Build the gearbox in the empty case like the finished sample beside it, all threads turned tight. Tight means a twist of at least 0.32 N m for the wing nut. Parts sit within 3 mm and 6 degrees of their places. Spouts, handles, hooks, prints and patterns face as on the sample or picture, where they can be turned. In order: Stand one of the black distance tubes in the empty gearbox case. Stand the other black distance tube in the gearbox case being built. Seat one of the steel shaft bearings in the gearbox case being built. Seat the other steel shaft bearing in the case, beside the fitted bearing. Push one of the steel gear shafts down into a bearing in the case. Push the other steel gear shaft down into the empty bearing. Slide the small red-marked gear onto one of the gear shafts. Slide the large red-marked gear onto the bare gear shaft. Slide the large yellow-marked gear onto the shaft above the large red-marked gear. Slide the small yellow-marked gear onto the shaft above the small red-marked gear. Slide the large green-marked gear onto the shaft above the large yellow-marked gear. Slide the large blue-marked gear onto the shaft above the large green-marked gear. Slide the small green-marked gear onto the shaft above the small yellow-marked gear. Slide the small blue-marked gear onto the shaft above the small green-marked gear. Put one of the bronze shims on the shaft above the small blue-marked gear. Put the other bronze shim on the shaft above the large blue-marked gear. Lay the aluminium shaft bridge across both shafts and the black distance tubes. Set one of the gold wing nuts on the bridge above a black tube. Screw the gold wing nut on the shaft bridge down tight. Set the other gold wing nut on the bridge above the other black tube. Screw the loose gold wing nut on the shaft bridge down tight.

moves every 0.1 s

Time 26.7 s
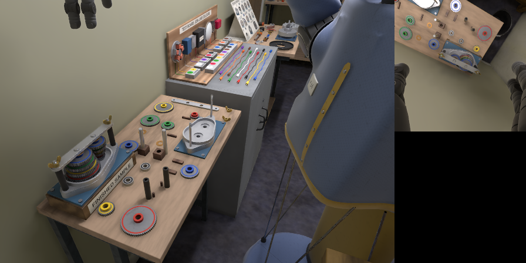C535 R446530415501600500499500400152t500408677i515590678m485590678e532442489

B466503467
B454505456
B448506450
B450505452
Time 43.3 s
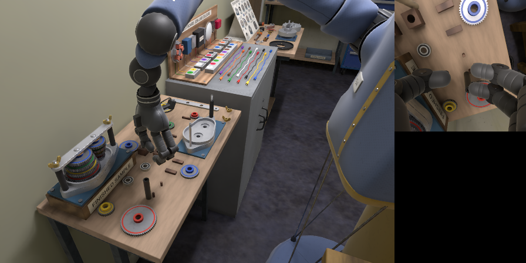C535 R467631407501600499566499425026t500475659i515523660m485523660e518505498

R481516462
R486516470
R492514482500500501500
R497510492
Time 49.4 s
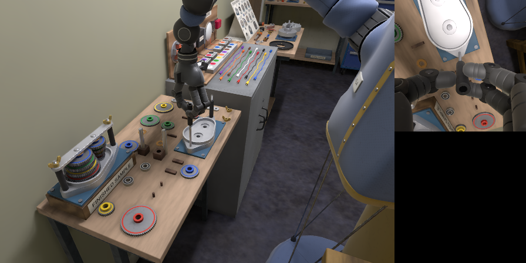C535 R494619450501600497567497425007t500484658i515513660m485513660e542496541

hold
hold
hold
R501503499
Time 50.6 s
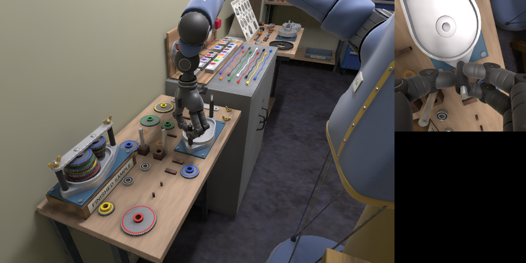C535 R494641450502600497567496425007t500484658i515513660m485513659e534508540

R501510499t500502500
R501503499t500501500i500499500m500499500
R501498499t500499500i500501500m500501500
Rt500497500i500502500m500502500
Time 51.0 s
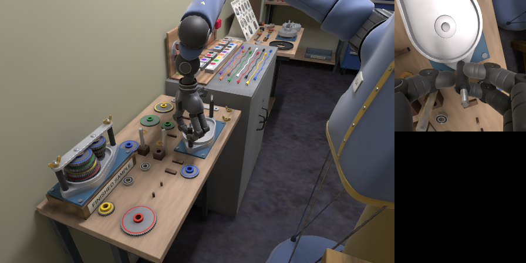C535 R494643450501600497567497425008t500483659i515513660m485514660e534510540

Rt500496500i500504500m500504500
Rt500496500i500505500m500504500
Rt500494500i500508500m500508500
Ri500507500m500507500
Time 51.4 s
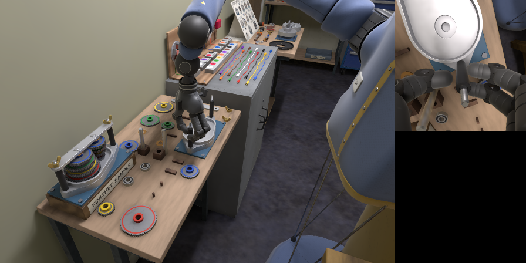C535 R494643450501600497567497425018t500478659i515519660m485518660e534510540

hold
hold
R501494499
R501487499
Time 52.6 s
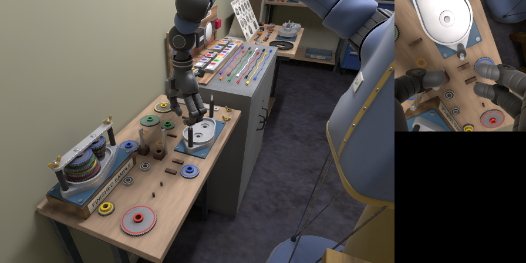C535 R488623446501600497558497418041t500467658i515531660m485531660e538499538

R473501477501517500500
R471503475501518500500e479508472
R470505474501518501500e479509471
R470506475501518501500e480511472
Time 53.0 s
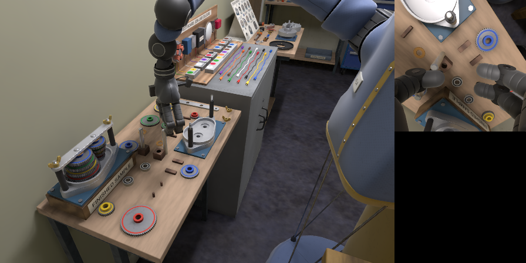C535 R475625436500600498534498406042t500467658i515531660m485531660e529502526

R470507476501519501500
R470509476500519501500
R470511475500519501500
R470512476501519501500
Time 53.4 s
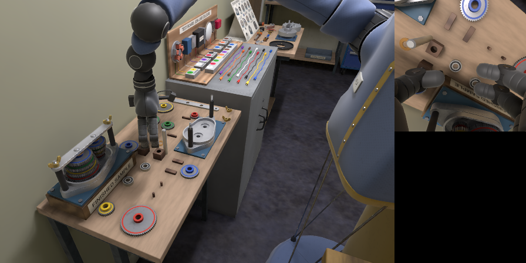C535 R462629426500600499506499400042t500467658i515531660m485531660e521508513

R470514475501518501500
R470515474501518501500e482520466
R471518475501518501500e483522466
R473520477500517501500e484525468
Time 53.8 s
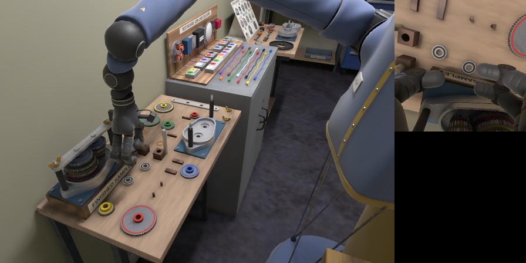C535 R449637415500600500479500402042t500467658i515531660m485531660e513516498

R480524483500513501500
R487527490500508501500
R495529495500504501500
R499530498
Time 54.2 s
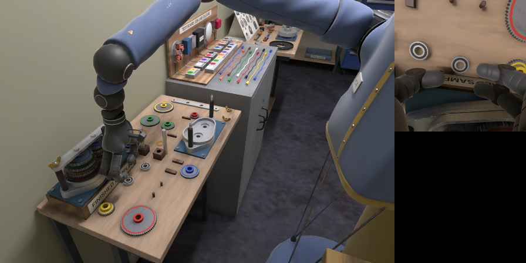C535 R443649412501600500468500405042t500467658i515531660m485531660e509527491

R501523499
R501515499
Re499502498
R502501498
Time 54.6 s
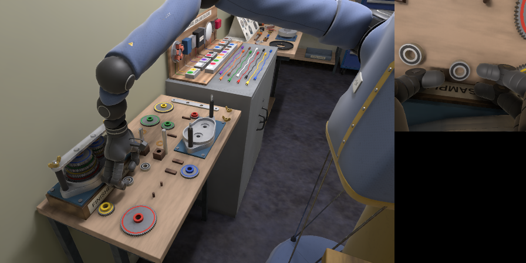C535 R443655412500600500468500405042t500467658i515531660m485531660e507531491

hold
R501500500
R500499500
hold
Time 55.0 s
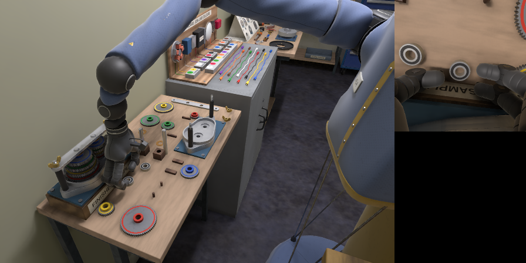C535 R443655412500600500468500405042t500467658i515531660m485531660e507530491

R501500499
R500504500
R500507500
R501508500
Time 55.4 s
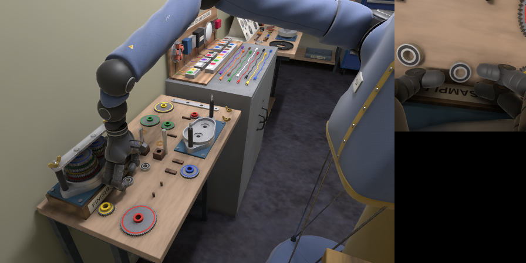C535 R443657412500600500468500405042t500467658i515531660m485531660e507532491

R501506499t500506500i500495500m500495500
R501503499
R500501499t500505500i500495500m500495500
Rt500503500i500495500m500495500
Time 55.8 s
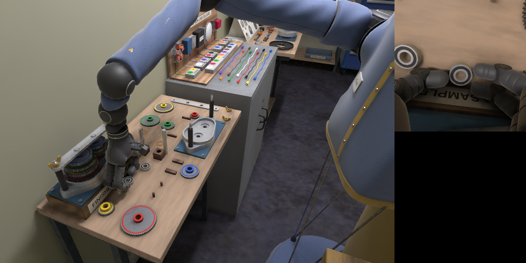C535 R443659412500600500468500405031t500473658i515526660m485526660e507533491

Ri500495500m500495500
Rt500502500i500495500m500495500
Rt500503500i500495500m500495500
Rt500499500i500499500m500495500
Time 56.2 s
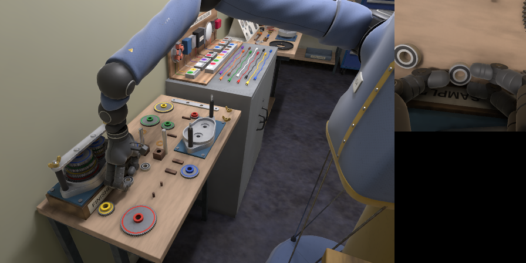C535 R443659412500600500468500405025t500474659i515522661m485520660e507533491

Rm500495500
Rt500503498i500497499m500498499
Rt500507497i500495498m500498498
R501497499t500506498i500496499m500500499
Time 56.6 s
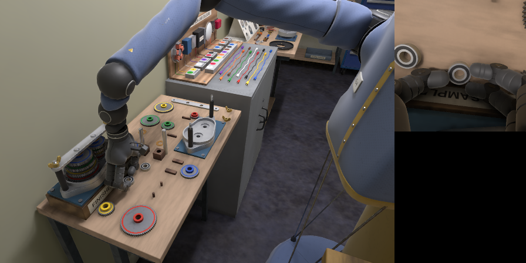C535 R443659412500600500468500405024t500474659i515522660m485518660e507533491

R501494499i500495498m500499499
R501489499t500506497i500494497m500497498
R501482499t500506497
R502474499t500508496i500492496m500495498
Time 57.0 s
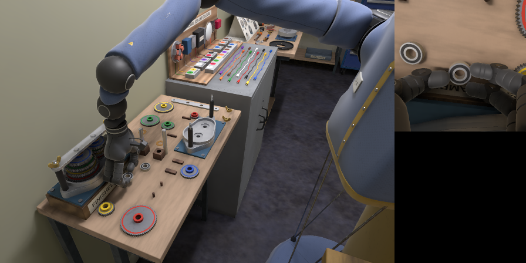C535 R443654412500600500468500405024t500474659i515522661m485519660e507531491

R502465499
R504461502500499500500e507476502
R509462508501498500500t500509496
R517466517501497500500
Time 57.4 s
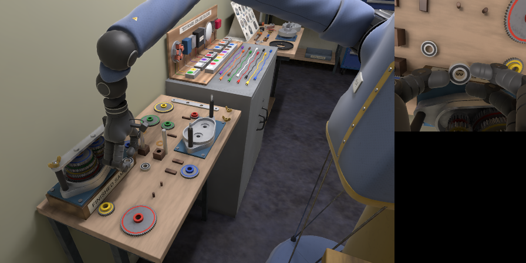C535 R446638415499600501470500404024t500474659i515522661m485519660e511521494

R526469527500495500500i500491496
R532473535500494500500t500510495m500494497
R536477538500493499500i500490495e521481544
R538482538500493499500e522484543
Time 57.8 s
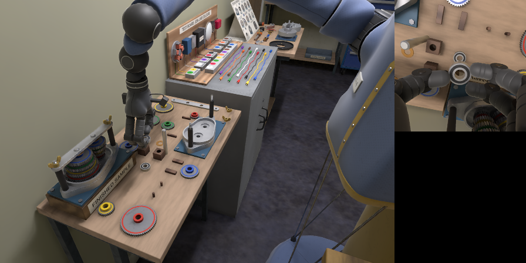C535 R459628430498600500479500402024t500474659i515522661m485519660e519511512

R538485538501493499500e523487543
R539489539501492499500e525490544
R539491540500492499500e527492545
R539495541500493499500e527497545
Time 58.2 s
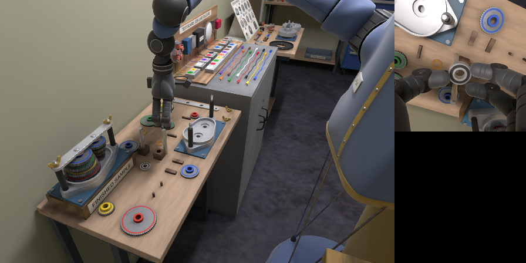C535 R476624447498600500490500400024t500474659i515522661m485519660e531505531

R539497541501493499500e528498543
R540501541501492498500e529501542
R539504540500492499500e531503542
R538510540500493499500e530507541
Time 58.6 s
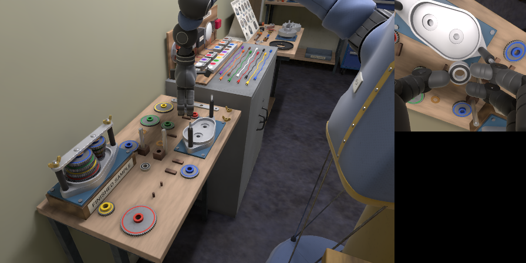C535 R492625465498600500502500400024t500474659i515522661m485519660e544505550

R537516539501493499500e528512539
R533524535501494499500e523518535
R528533530501495499500e517523530
R521537521500496499500e509525522
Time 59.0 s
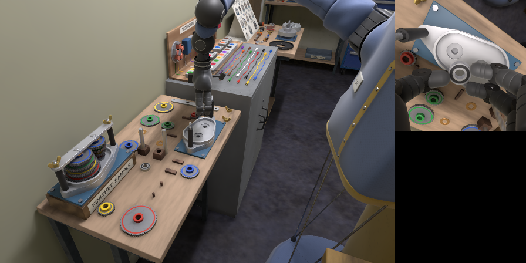C535 R505637479499600500510500401024t500474659i515522661m485519660e554511565

R513537512e501525513
R506530504501499500500
R502521500
R501510499
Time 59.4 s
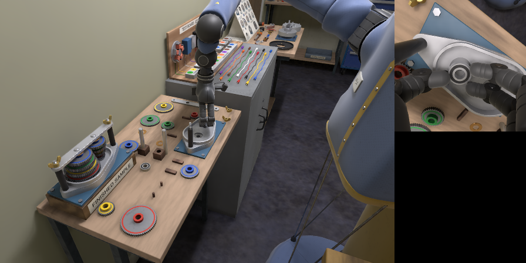C535 R507649481499600501512501401024t500474659i515522661m485519660e553519568

hold
R501499499
hold
hold
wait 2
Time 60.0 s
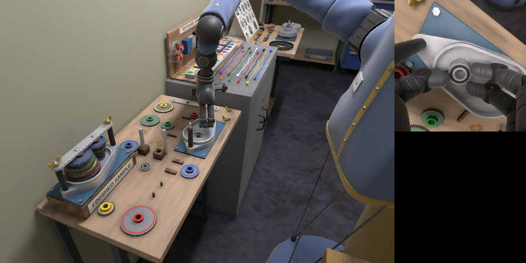C535 R507650482499600501512501401024t500474659i515522661m485519660e552520568

R501499499500500499500
R501501498500500497500
R500503498500500497500
R500504498500500498500
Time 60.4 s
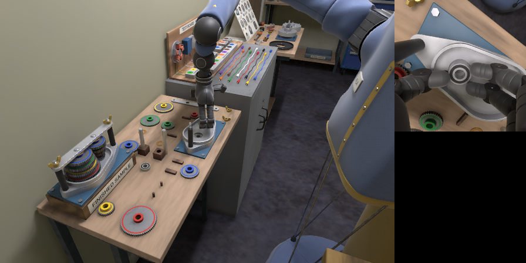C535 R507651481502600501512500401024t500474659i515522661m485519660e551521567

R500503499t500508497i500492497m500496499
R501501499t500503499i500497499m500499500
R501499499500500500500t500499500i500501500m500501500
R501499499t500497500i500502500m500502500
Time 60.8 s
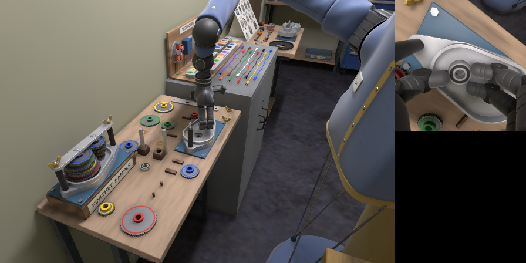C535 R507652481503600500512500401024t500474659i515522661m485519660e551522567

Rt500496500i500504500m500504500
Rt500495500i500505500m500505500
Rt500495500
Rt500495501
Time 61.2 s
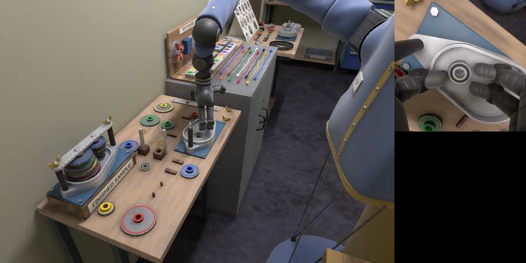C535 R507652481503600501512500401034t500470658i515527661m485524660e550522567

Rt500496501
hold
Rt500497501
Rt500497501
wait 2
R501496499
R501491499t500497502
R501485499t500501501m500502500
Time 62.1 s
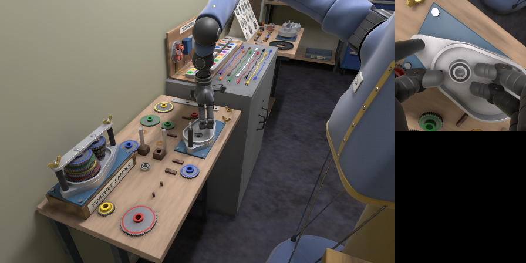C535 R507650481503600501512500401038t500466659i515528661m485524660e551521567

R501480499t500496500i500507500m500510500e508489502
R500481501t500494506i500516512m500518513e509489504
R500486505t500486515i500519516m500521517e510493507
R500492514500500501500t500486515
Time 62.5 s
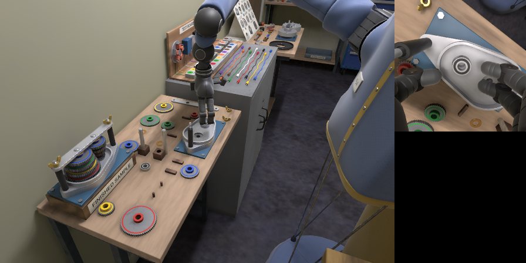C535 R507643483503600500512500401062t500459667i515543672m485543672e555516568

R499496523i500507506m500507506
R499499525500500502500i500502502
R499502522500500502500
R500504513
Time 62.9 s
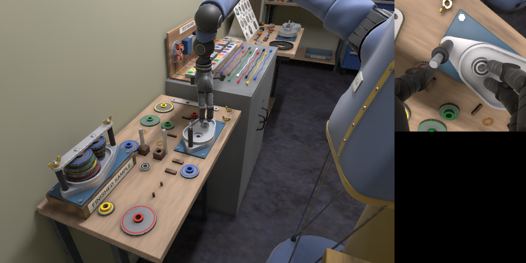C535 R507643493500600499512499401078t500449677i515550678m485550678e562518575

R500505505
R501505500
R501505499
R502507500e500504502
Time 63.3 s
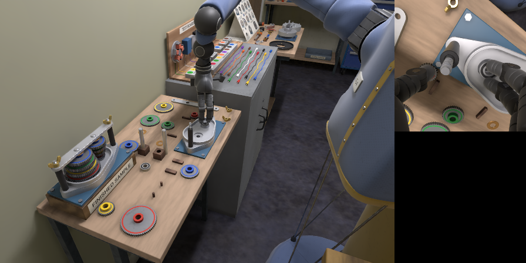C535 R507646494500600500512500401078t500449676i515550678m485550678e562520576

R502509501e500505502
R501511500
R501515500
R501515500i500500501
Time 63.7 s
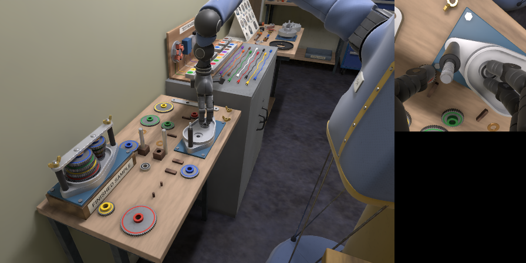C535 R507648494500600497512497401078t500449676i515549677m485549677e563522577

R501515501
R502515501i500500502m500501502
hold
R502514500i500500503
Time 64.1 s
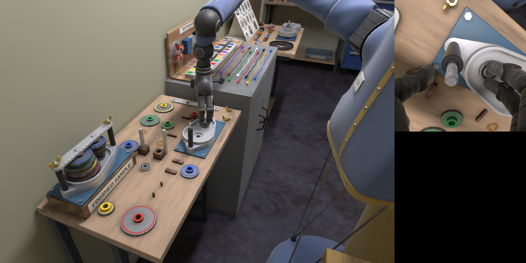C535 R507649494500600494512494401078t500449676i515550676m485549677e565523579

Rm500501503
R502513500
R502509500i500500503
R502503499i500500503m500501503
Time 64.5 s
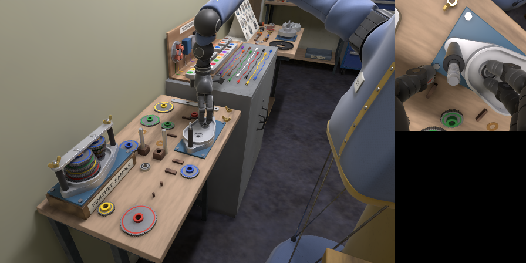C535 R507648495500600494512494401078t500449676i515550678m485550678e565523579

R502493499
R501481497e494482489
R497471491504499501500i500499500m500499500e494478487
R491467484502497501500i500500498m500499498e492478485
